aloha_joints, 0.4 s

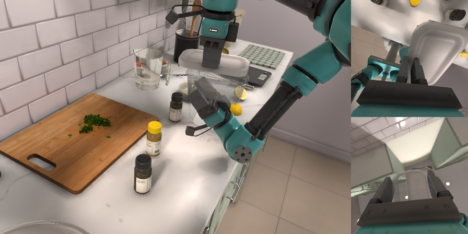R joints -16 46 114 -12 -107 -19, 693 -89 211, 69 18 70, -26 97 1, 77. L joints -36 43 54 -14 95 52, 646 -29 325, -2 -3 -100, 27 -96 2, 11. Camera 415 562 566, 39 -74 -54, -85 -51 10
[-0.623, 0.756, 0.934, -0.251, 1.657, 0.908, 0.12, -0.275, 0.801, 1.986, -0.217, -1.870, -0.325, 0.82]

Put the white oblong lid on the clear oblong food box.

[-0.632, 0.787, 0.940, -0.248, 1.625, 0.883, 0.06, -0.275, 0.801, 1.986, -0.218, -1.869, -0.325, 0.73]
